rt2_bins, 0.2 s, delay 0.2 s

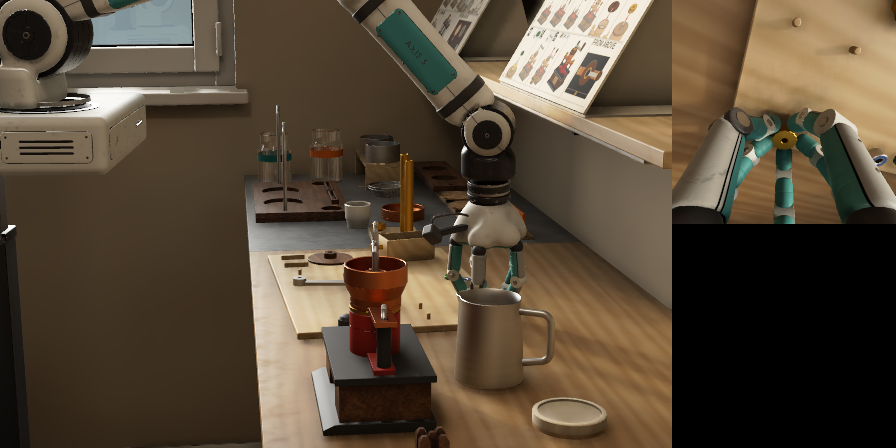R 692 -39 27, 4 8 -100, 41 91 9, 24, tips 0 -19 147, 19 -6 147, 12 17 147, -12 16 147, -19 -6 147. Base. Camera 471 -1559 488, 0 97 -22, 100 0 -1

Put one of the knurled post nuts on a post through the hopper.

0 128 128 128 128 128 128 244 128 133 126 123 129 124 123 122 124 132 122 125 135 130 124 128 128 128
